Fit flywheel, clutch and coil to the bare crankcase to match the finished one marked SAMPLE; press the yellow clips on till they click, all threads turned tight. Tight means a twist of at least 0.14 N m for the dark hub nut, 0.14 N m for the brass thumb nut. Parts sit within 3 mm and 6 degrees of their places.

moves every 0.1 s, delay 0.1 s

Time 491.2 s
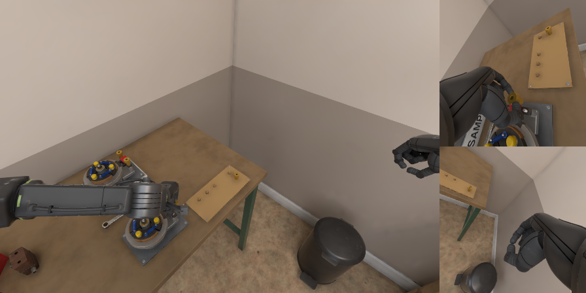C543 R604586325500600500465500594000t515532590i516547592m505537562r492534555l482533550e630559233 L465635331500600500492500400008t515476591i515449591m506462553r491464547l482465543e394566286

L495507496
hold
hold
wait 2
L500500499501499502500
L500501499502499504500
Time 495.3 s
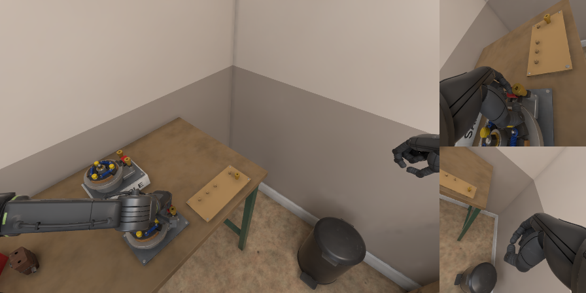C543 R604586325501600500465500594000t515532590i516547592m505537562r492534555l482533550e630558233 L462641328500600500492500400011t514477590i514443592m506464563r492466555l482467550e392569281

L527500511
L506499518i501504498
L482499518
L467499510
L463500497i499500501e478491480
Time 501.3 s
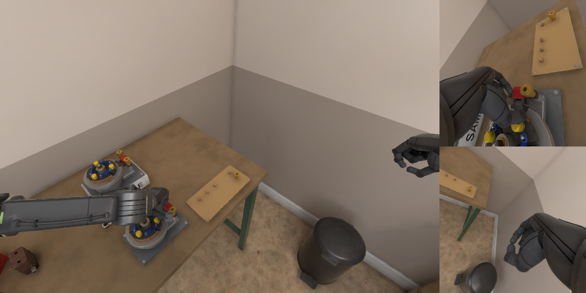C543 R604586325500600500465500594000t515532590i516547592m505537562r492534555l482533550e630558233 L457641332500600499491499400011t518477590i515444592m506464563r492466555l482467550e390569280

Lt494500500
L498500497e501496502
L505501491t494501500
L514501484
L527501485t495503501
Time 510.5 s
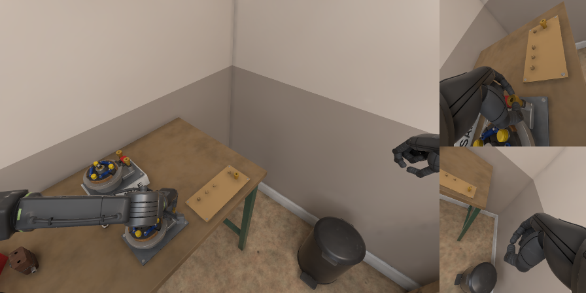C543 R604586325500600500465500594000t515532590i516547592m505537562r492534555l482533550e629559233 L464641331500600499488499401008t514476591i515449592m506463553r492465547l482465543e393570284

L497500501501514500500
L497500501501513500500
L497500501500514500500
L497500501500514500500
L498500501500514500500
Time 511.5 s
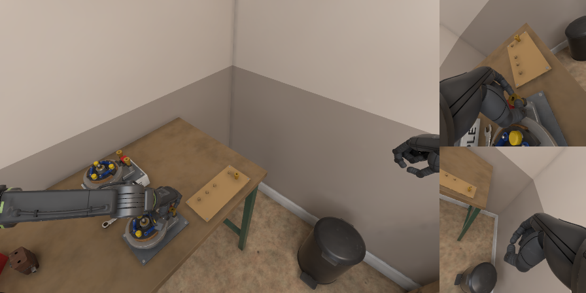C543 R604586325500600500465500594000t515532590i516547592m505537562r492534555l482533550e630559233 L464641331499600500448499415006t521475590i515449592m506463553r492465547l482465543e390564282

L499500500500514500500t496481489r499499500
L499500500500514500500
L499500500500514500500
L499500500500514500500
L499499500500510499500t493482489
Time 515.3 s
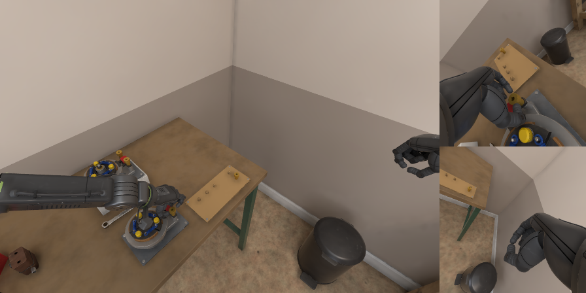C543 R604586325500600500465500594000t515532590i516547592m505537562r492534555l482533550e630559233 L464641331500600499427499432014t515479591i514442592m506463562r491466556l482467550e392557284

L499500499500493500500
L499500499500486500500
L498501499501481500500
L498500500501480500500
L499500500501479500500
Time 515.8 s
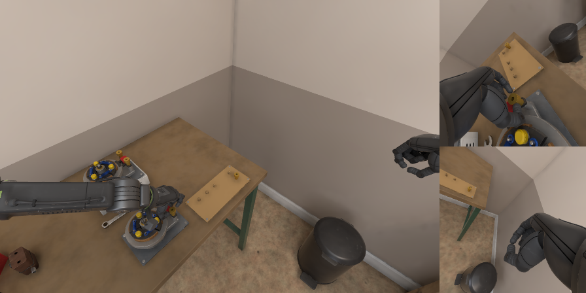C543 R604586325500600500465500594000t515532590i516547592m505537562r492534555l482533550e630559233 L464641331500600499438499422014t515479591i514442592m506463562r491466556l482467550e391561283

L499500500501479500500
L499500499501479500500
L499500499500479500500
L499500499500479500500
L500500499500479500500e509508507
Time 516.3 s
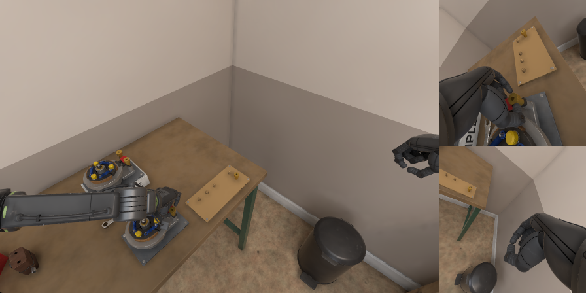C543 R604586325500600500465500594000t515532590i516547592m505537562r492534555l482533550e630559233 L464641331500600499464499407014t515479591i514442592m506463562r491466556l482467550e391567281

L500500499500479500500
L500500499500481500500
L499500499500486500500
hold
hold
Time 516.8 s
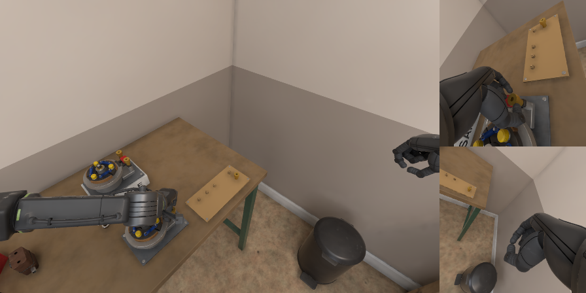C543 R604586325500600500465500594000t515532590i516547592m505537562r492534555l482533550e629559233 L464641331500600499490499400014t515479591i514442592m506463562r491466556l482467550e394571283

Lt499500500
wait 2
L486500500t500498499i500502499
L476500500t501495498i501505498m500500498r500500498l500500499
L483499492t501493497i501507497m500500497l500500498
L502499485t501494498i501506498r500500497
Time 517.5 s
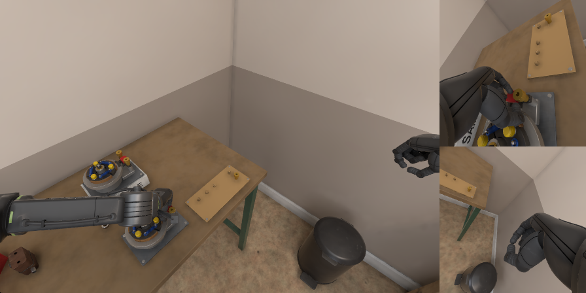C543 R604586325500600500465500594000t515532590i516547592m505537562r492534555l482533550e629559233 L459641331500600499491499400010t514476590i515445591m506463561r491466555l482467549e392570282

L523500486t500502501i500497501m500500502r500500501l500500501
L534500495i499495502m500500502e524508522
L534500507
L531500517i499496503
L506499499500500501500i499494504 B500500500
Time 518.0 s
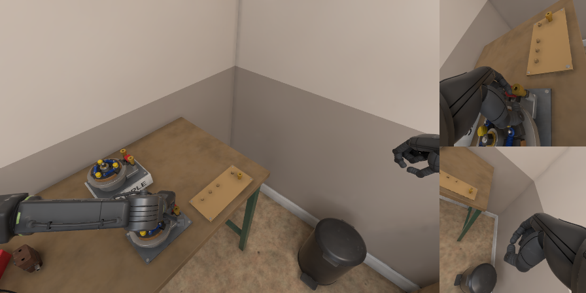C543 R606584325502600500465500594000t515532590i516547592m505537562r492534555l482533550e635559234 L466642331500600499494499400007t515477590i516451588m506463562r491466555l482467550e400572286

Li498489505
L495500492i499494501
Li500498500
Li501502499
L493499500500501499500i501504499
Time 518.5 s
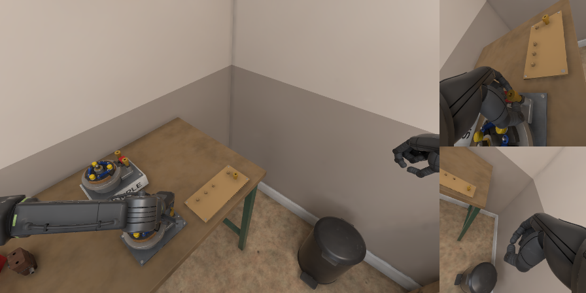C543 R604586325500600500465500594000t515532590i516547592m505537562r492534555l482533550e628559233 L462641328499600499494499400014t515477590i514439593m506463562r491466555l482467550e392572282

L497499504500503499500i501505498
L499499505501503499500i500505498
hold
Li500501500
Li500499500
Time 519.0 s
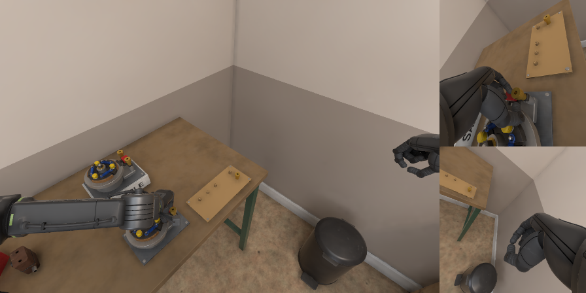C543 R604586325500600500465500594000t515532590i516547592m505537562r492534555l482533550e629559233 L462641330500600500491500400011t515477590i515445591m506463562r491466555l482467550e392571281

hold
hold
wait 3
L500500499
hold
hold
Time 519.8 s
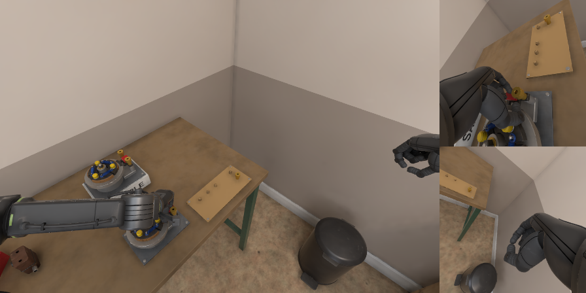C543 R604585325500600500465500594000t515532590i516547592m505537562r492534555l482533550e630559233 L462641330500600500491500400011t515477590i514444591m506463562r491466555l482467550e392571282

hold
L486499501
L477499500
L484498493
L502499485
L521500486t496501501e512505512
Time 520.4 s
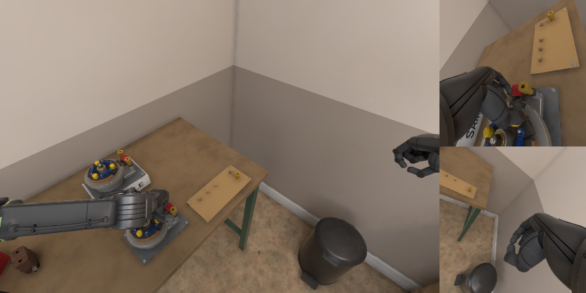C543 R604586325500600500465500594000t515532590i516547592m505537562r492534555l482533550e629559233 L457641329500600500491500400010t517476590i514444591m506463562r491466555l482467550e389571278

L533501495
L529500508
L522499517i500500501
L509499520
L495498518t501500500
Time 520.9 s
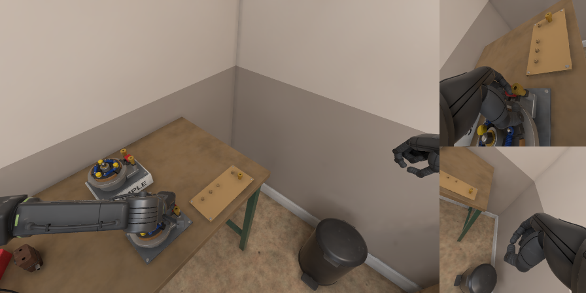C543 R605584325501600500465500594000t515532590i516547592m505537562r492534555l482533550e633559234 L465642330501600500493500400008t514477591i516451589m506463562r491466555l482467550e398572284

L485497509i498489504
L474500493i499495501
L482500482i500499500e487495486
L500500476i500501499
L520500482t497503500
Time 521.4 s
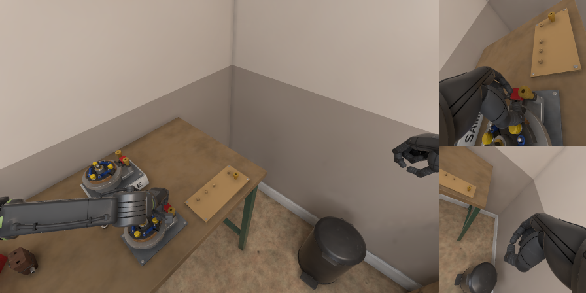C543 R604586325500600500465500594000t515532590i516547592m505537562r492534555l482533550e629558233 L457641331500600500491500400009t517475590i514442592m506463562r491466555l482467550e388570278

L534500493
L530499508
L522499517
L509499520
L495497518500503500500i499494502
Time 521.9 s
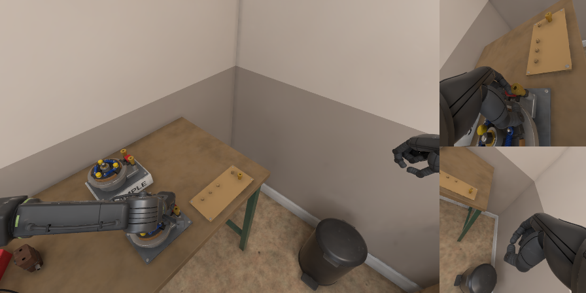C543 R605584325501600500465500594000t515532590i516547592m505537562r492534555l482533550e633559234 L465642330500600500493500400008t514478590i515451589m506463562r491466555l482467550e398573284

L485496509i498489503e485489488
L474499495i499496501
L486500489t501498499i500499500
L506500489i500501500
L514501493
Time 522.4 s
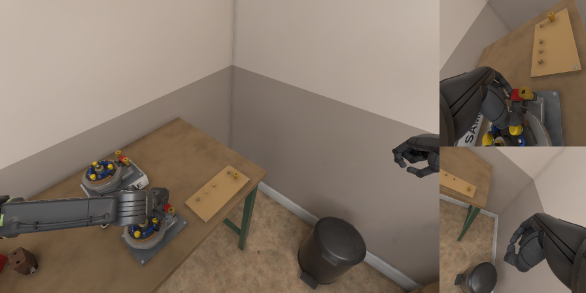C543 R604586325500600500465500594000t515532590i516547592m505537562r492534555l482533550e629559233 L458641331500600500491500400010t516475590i514443592m506463562r491466555l482467550e390570279

L513500497t498502501
L506499499
hold
hold
hold
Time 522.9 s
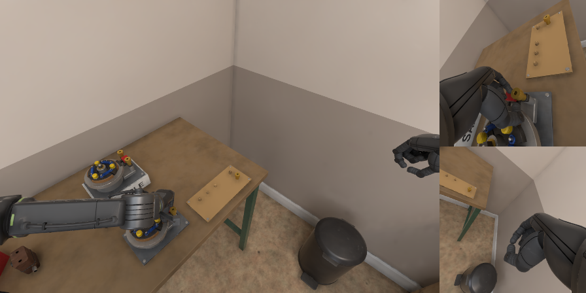C543 R604586325500600500465500594000t515532590i516547592m505537562r492534555l482533550e629559233 L462641330500600500491500400012t514478591i514443592m506463562r491466555l482467550e392572281

hold
L500499499500495500500
L500498499500490500500
L500498499500487500500
L500498499500487500500
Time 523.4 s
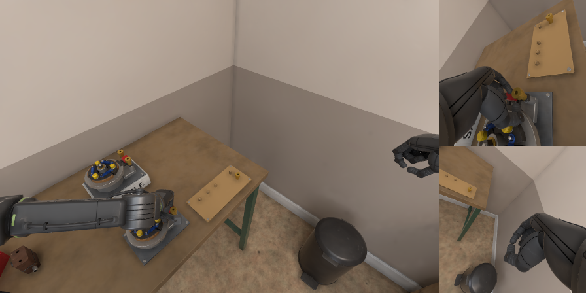C543 R604586325500600500465500594000t515532590i516547592m505537562r492534555l482533550e630559233 L462641330500600500498500400012t514478591i514443592m506463562r491466555l482467550e393573282

L500498499500490500500
hold
hold
hold
hold
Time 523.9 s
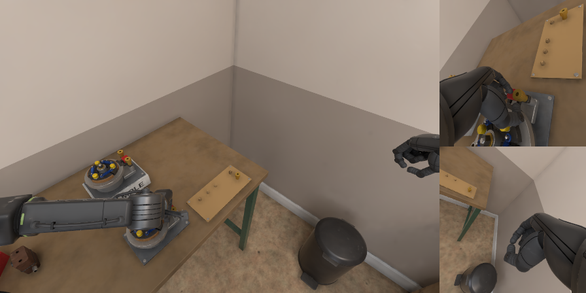C543 R604586325500600500465500594000t515532590i516547592m505537562r492534555l482533550e630559233 L462640330500600500508500400012t514478591i514443592m506463562r491466555l482467550e395574283

Lt501495500i501505500
hold
Li501505500
Li500505500
Li500500499
Lt500499499i500499499
Lt500498499
Lt500497500
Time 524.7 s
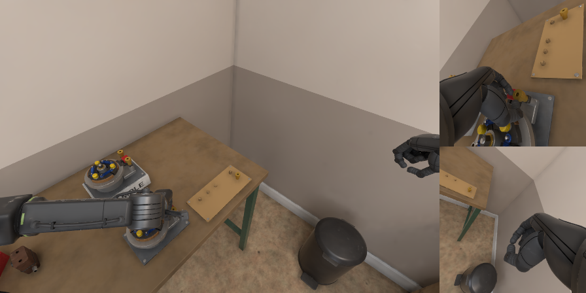C543 R604586325500600500465500594000t515532590i516547592m505537562r492534555l482533550e630559233 L462640330500600500508500400004t515472590i515447592m506463562r491466555l482467550e395574283

Lt500497500
Lt500499500
Lt501496497i501506497r500500499
Lt501492495i502510495m500500497r500500497l501500498
hold
Lt501490495
Lt502489494i502510495m500500497r500500498l501500498
Lt502487493i502511494r500500498
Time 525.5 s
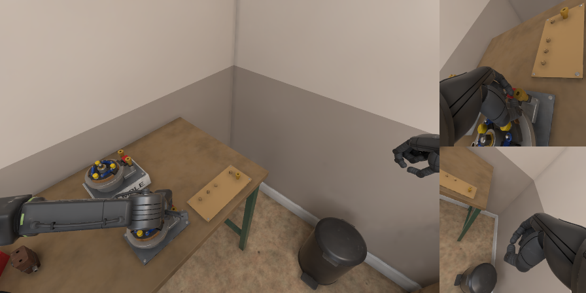C543 R604585325500600500465500594000t515532590i516547592m505537562r492534555l482533550e630559233 L462640330500600500509500400000t514469590i516450591m506463558r491467552l482467547e395574283

Lt503486492i502513493m500500497r500500498l500500498
Lt503484490i502515491m500500497r500500498l500500498
Lt503482488i502516489r500500498
Li503513491m500500498r500499498l500499498
Lt503485491i503515490m500499498
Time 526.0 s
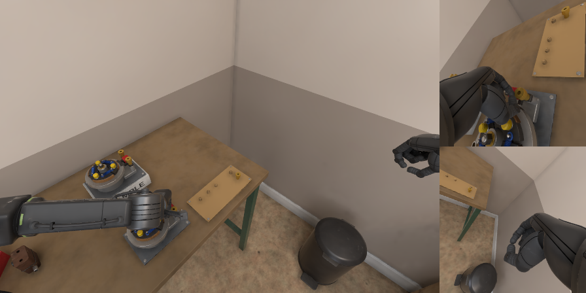C543 R604585325501600500465500594000t515532590i516547592m505537562r492534555l482533550e630559233 L462641330500600500509500400000t515462587i516454589m506463554r492467549l482467544e395574283

L504499498r500499499
Li503515491r500499499l500499499
Lt500501503i499497502m499501510r500500507l500501506
Lt501497499i501505498m500501508r500501506
Lt502490494i502511494m500500504r500500503l501501503
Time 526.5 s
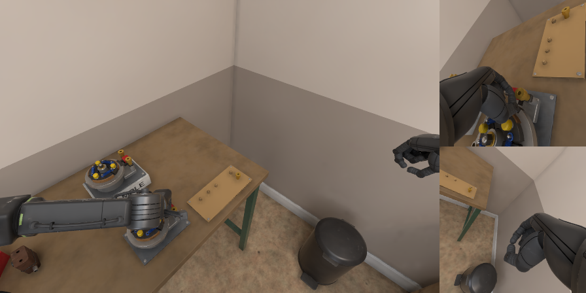C543 R604585325500600500465500594000t515532590i516547592m505537562r492534555l482533550e630559233 L462640330500600500509500400000t513462588i516453591m505464560r492466553l482467548e395574283

Lt505485489i504518488m500500497r500500498l501500498
Lm500500497l501500498
Li504518487m500500497r500500498l500500498
Lt505484488m500500497r500500498l500500498
Lr500500498
Lm500500498r500500498l500499498
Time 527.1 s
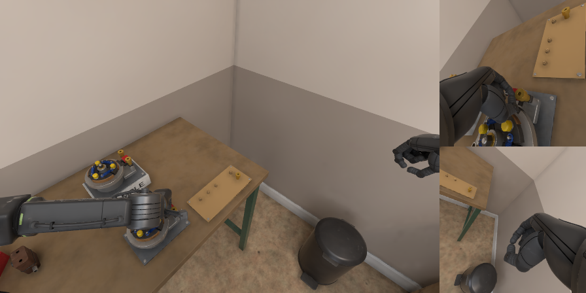C543 R604585325501600500465500594000t515532590i516547592m505537562r492534555l482533550e630559233 L462640330500600500509500400000t513461589i516455591m506463556r492466551l482467546e395574283

Lm500499498r500499498
hold
Ll500499499
Lr499499499
hold
hold
Lr500499499
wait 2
L503500497500505500500e500496501
L503500497500510500500
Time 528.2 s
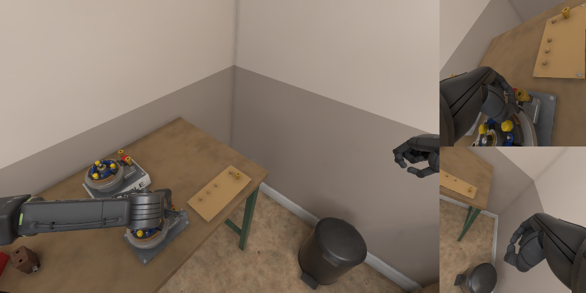C543 R604585325501600500465500594000t515532590i516547592m505537562r492534555l482533550e630559233 L462640330500600500509500400000t513461589i516455591m505462553r491464547l482465543e395574283

L503500497500514500500i504518487
L504500497500515500500
L504500497500515500500t505484487
L504500497500515500500
L504500496500515500500
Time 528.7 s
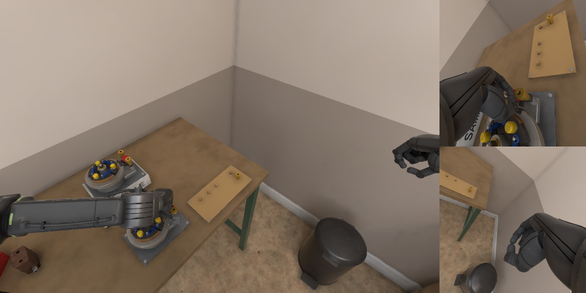C543 R604586325501600500465500594000t515532590i516547592m505537562r492534555l482533550e630559232 L462640330500600500490500400000t513461589i516455591m505462553r491464547l482465543e393571281

L504500496500515500500
L504500496500515500500t505483487
L504500496500515500500
L504500496500515500500
L504501496500515500500i504519486
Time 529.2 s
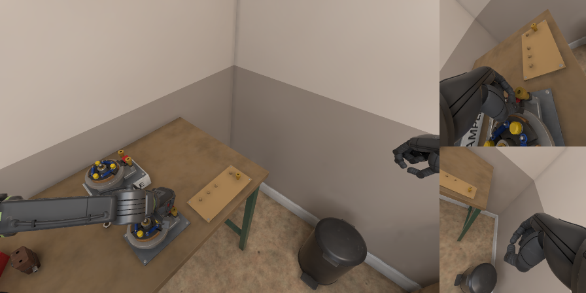C543 R604586325501600500465500594000t515532590i516547592m505537562r492534555l482533550e630559232 L462640330500600500470500405000t513460590i516454591m505462553r491464547l482465543e390569279

L504501496500515500500e499493501
L504501495500515500500e500490503
L505501495500515500500e500491503
L505501495500515500500
L505501495499515500500
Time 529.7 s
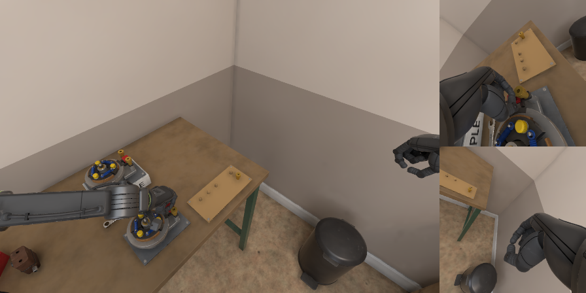C543 R604585325501600500465500594000t515532590i516547592m505537562r492534555l482533550e630559232 L462640331500600501451501413000t513460590i516454591m505462553r491464547l482465543e389565279

L505501495499513500500
hold
hold
hold
Lt505486489i504516489m500499498r500499499l500499499
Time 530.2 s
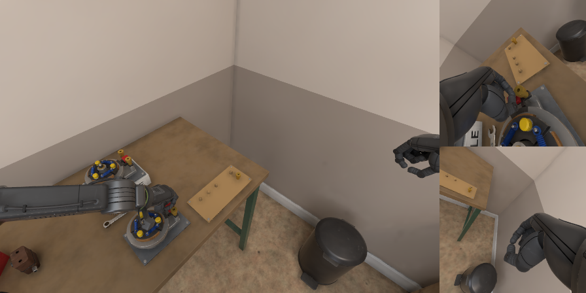C543 R604585324501600500465500594000t515532590i516547592m505537562r492534555l482533550e630559232 L462640331501600500441500419000t513460590i516454591m505462553r491464547l482465543e389562279

L501499498500500500500t503491493i503512493r500499498l500499498
Lt502496496i502507496m500499498
Lt501502499i501501499m500499498r500499498
Lt501502499m500501501r500500501l500501501
Lm500502504r500501503l501501503
L502500498500502500500m500502505r500502504l501501503
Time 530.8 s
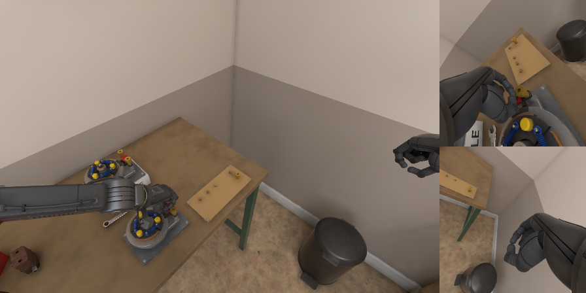C543 R604585325500600500465500594000t515532590i516547592m505537562r492534555l482533550e630559233 L461640331501600500441500419000t513463589i517455591m505461550r492463545l481464541e388562279

L502500499500505500500m500501504r500501504l501501503
L503500499500508500500m500500503
L503500499500510500500
L503499500500512500500l500500501
L503499500500512500500i500500501r500501501
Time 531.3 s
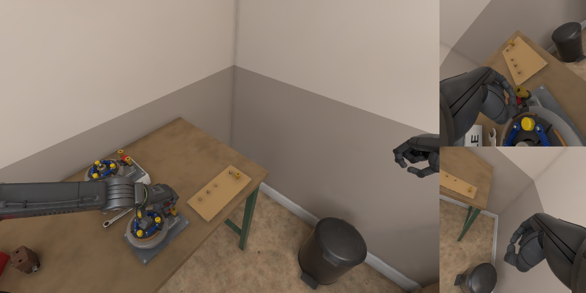C543 R604585325500600500465500594000t515532590i516547592m505537562r492534555l482533550e630559233 L461640332501600500435500424000t513465589i517455590m505463557r492465550l482466545e389559281

L503499500500511500500
hold
hold
Li500499500
hold
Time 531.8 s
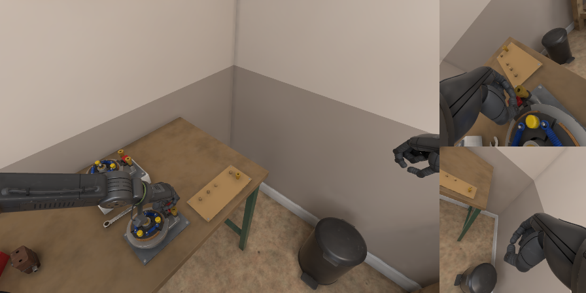C543 R604585325501600500465500594000t515532590i516547592m505537562r492534555l482533550e630559233 L461640332501600499427500432000t513465589i517456591m505463557r492466551l482466546e390557282

hold
L501499499
hold
hold
hold
L500499499
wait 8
Lt501500500i500498501m500500501
Lt500507502i499492502m500501503r500500502l500500501
Lt500514501i499486501m500500505r500501504
Lt500515502i499485502l500500501
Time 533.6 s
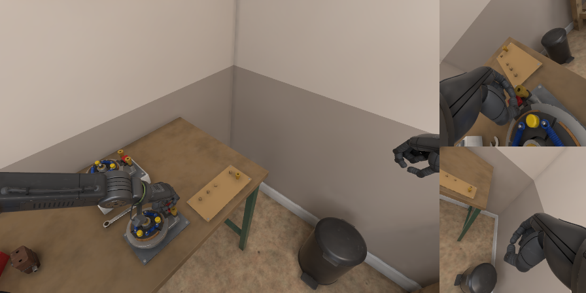C543 R604585325500600500465500594000t515532590i516547592m505537562r492534555l482533550e630559233 L461639332501600500426500432001t514471590i516451591m505464560r492466553l482466547e390556282

L500500499i498488501m500500503r500500502l500500501
Lt500504500i498496500r500500501l500500501
Li499500499l500500501
Li500502500l501501502
Lt500499500l501501502
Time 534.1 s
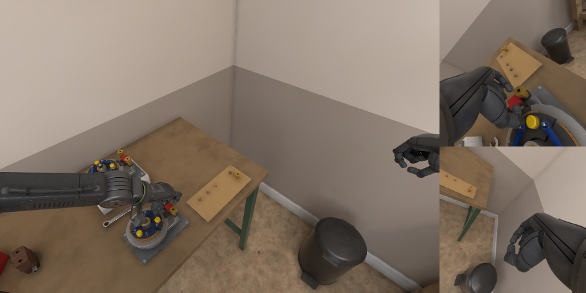C543 R604585325500600500465500594000t515532590i516547592m505537562r492534555l482533550e630559233 L461640332501600500426500432015t514480591i514441592m505464563r492467555l482467549e390556282

Li500501500l500500501
Lt501499500i500501500l500500501
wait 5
L499500499
hold
hold
L501500497500494500500
L504501497500487500500
L505501497501481500500
L505501497501479500500
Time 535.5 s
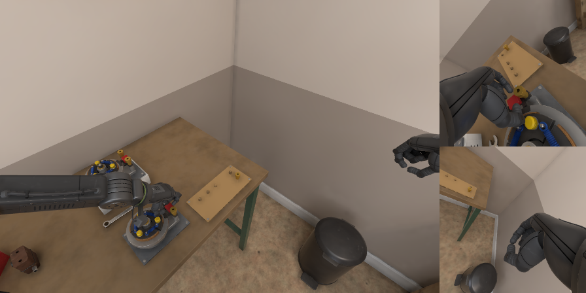C543 R604585325500600500465500594000t515532590i516547592m505537562r492534555l482533550e630559233 L462640332500600499432500426014t514479591i514442592m505464563r492467555l482467550e389560281

L504501497501479500500
L503502497501479500500
L503501498501479500500
L503501498501479500500
L504500498500479500500
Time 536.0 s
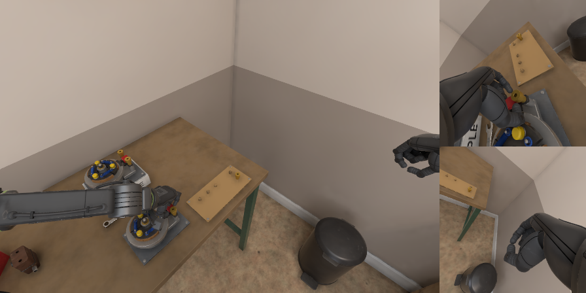C543 R604585325500600500465500594000t515532590i516547592m505537562r492534555l482533550e630559233 L463640331500600500458500409013t514479591i514442592m505464563r492467555l482467550e390568280

L504501497500479500500e510510508
L503501497500479501500
L503501497501480501500
L502500498501486501500
hold
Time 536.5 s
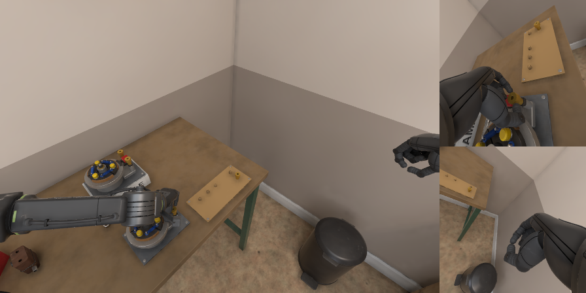C543 R604585325500600500465500594000t515532590i516547592m505537562r492534555l482533550e630559233 L465641330500600500484500401013t514479591i514442592m505464563r492467555l482467550e393571283

L500500499500498500500
hold
L499500499
hold
L492499500i500501500
L479499501t500497499i501504499m500500499r500500499l500500499
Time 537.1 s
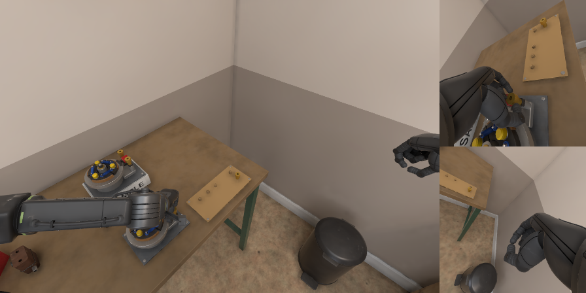C543 R604585325500600500465500594000t515532590i516547592m505537562r492534555l482533550e629559233 L465641330500600500490500401013t514479591i514442592m505464563r492467555l482467550e394572283

L478499497t500499500i500501500m499500500r500499500l500501500
L492500488t500496499i500504499m500500499r500499499l500500499
L513500484t500500501i500499500m500500501r500500501l500500501
L531500489i500499500e520508518
L534500501t500501500
